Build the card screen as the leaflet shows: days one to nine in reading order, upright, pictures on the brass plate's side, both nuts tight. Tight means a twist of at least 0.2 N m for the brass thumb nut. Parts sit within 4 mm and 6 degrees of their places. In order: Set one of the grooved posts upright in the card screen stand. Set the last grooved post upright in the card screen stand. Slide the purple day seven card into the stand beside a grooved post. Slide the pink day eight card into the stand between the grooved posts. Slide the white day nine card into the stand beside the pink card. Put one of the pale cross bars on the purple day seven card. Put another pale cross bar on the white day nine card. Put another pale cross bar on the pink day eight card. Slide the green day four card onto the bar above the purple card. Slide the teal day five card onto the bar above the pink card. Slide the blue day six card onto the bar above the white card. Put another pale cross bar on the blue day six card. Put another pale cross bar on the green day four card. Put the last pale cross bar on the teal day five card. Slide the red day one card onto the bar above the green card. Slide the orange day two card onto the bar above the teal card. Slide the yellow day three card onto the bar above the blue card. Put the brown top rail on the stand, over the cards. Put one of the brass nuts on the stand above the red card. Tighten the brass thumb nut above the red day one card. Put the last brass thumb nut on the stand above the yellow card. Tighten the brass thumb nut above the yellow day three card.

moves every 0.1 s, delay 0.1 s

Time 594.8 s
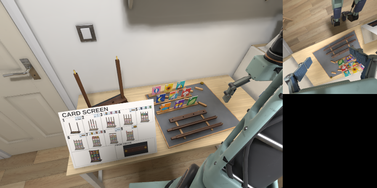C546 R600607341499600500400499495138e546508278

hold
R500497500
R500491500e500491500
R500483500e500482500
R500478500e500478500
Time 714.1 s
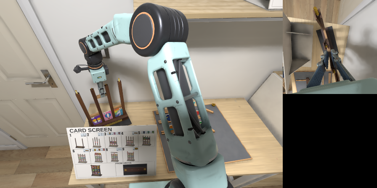C546 R447640381495600504458494590012e507534322

R500528500
R500521500
R500513500
R500506500
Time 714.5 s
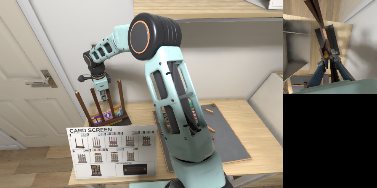C546 R447652381494600504458494590012e506539326

hold
hold
R500499500500500500514
R500500500500500500510
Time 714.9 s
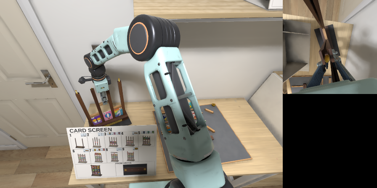C546 R447654381494600505458493590012e506539326

R500500500
hold
hold
hold
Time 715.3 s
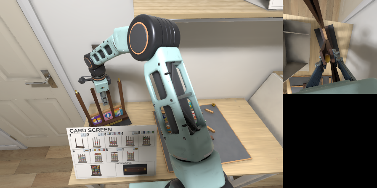C546 R447654381494600505458493590022e506539326

hold
R500488499
R501477495
R508479479
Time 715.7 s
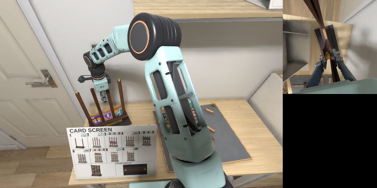C546 R447651380494600505458493590022e506538325

R517490466
R530499470500501499500
R543506481499502499500
R551511490498503499500e526488493
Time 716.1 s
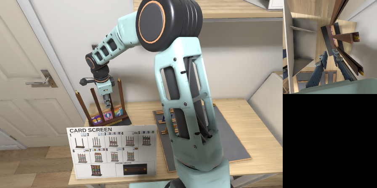C546 R456647369495600505459493591022e511528317

R553511495498503499500e527492496
R552510497499503499500
R551510498499503499500
R552511499499503499500
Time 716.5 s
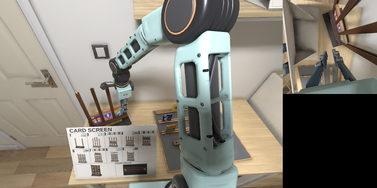C546 R479652367496600504463494593022e522523314

R552511500499504499500
R552510500499504499500
R553510500499503499500e524500500
R551511500499503499500e524501501
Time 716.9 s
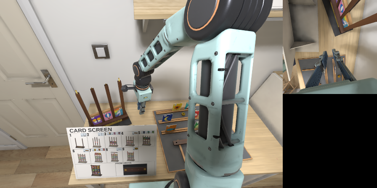C546 R502656366496600503468496595022e531521312

R552511500499503499500e522502501
R552511500499503499500e522503501
R552511501499504499500e522504501
R553511500499504499500e522505501
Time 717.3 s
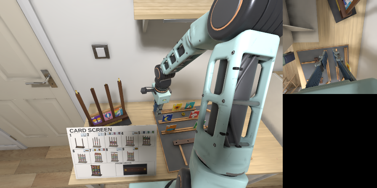C546 R524661367497600502472497596023e542522313

R553511500500503498500e523506501
R552510501500503498500
R551510501500503499500
R552511501499503499500
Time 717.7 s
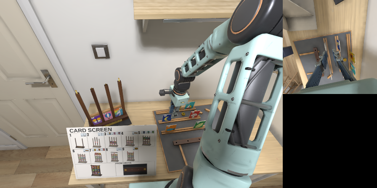C546 R547666367499600501477498597022e552525313

R552511501499504499500
R552511501500504499500
R551511501500503499500
R548510500499503499500e525514500
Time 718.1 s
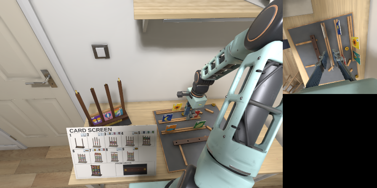C546 R569670367499600500482500598022e563530314

R545509500499503499500e524514499
R539508501e520512499
R530506501e515509499
R521504501
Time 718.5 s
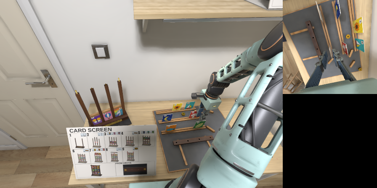C546 R587674367499600499485501599022e574536314

R514503500
R507501500
hold
hold
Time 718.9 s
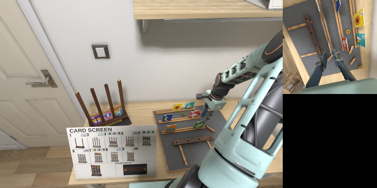C546 R593675368500600499485501599022e577538314

hold
hold
R500509501
R499518501
R499523501
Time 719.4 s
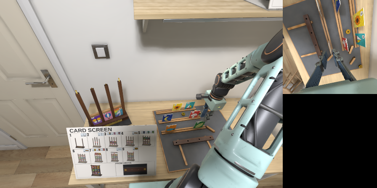C546 R593676368500600499485501599022e577539315

R500520501500501499500
R500515501
R500510501
hold
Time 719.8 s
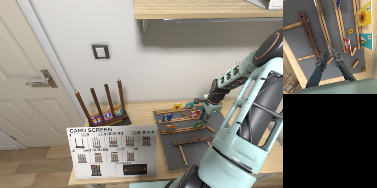C546 R593685368500600499486501599022e578544319

R500501500
hold
hold
R500500500500500500478
hold
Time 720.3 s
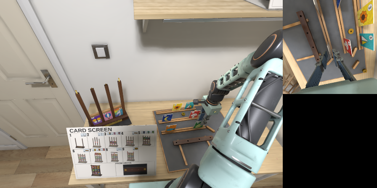C546 R592686368501600499486501599022e578545320

hold
hold
hold
hold
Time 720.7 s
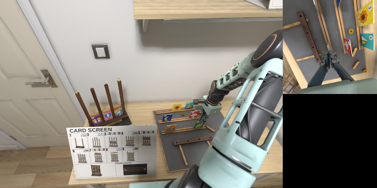C546 R592686368501600499486501599001e578545320

hold
hold
R500487500
R498473500
R486464500
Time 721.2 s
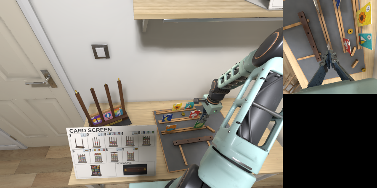C546 R592683368501600499486501599001e577543318

R473463501e482473485
R462467501e478475488
R455471501499499500500
R450474500500498501500
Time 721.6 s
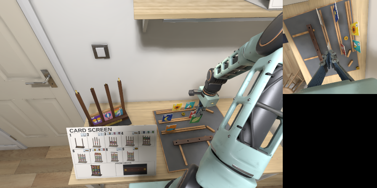C546 R580667368501600500486500599001e570532313

R450477499500497501500
R450479499499497501500
R449480498499497500500
R449482498499497500500
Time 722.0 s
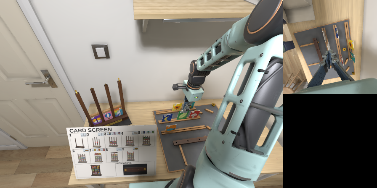C546 R558657368501600500482500598001e557523309

R448483497500497501500e481490492
R448483497500497501500
R448482497500497501500
R448482498500496501500
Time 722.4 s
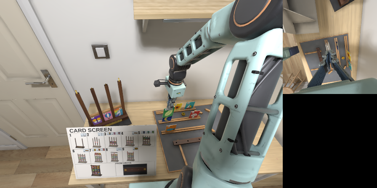C546 R535649367501600500477500597001e547518306

R448483497499496500500
R448482497499497500500
R449482497500497501500
R449482497500497501500e487498499
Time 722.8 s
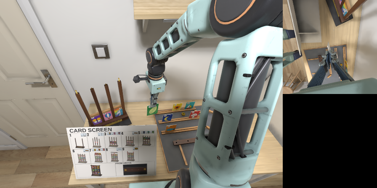C546 R512641365501600499472501596001e537516303

R449482498500497501500e487500501
R450481499500497500500e485501502
R450478499500497500500
R451475501500496501500
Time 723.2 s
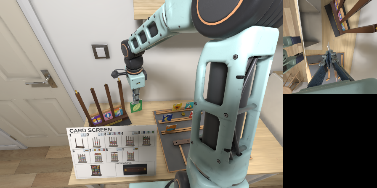C546 R490633365502600500468501595001e531516303

R451474502500496501500
R453472504500497500500
R455471505500497500500
R456469506500497501500
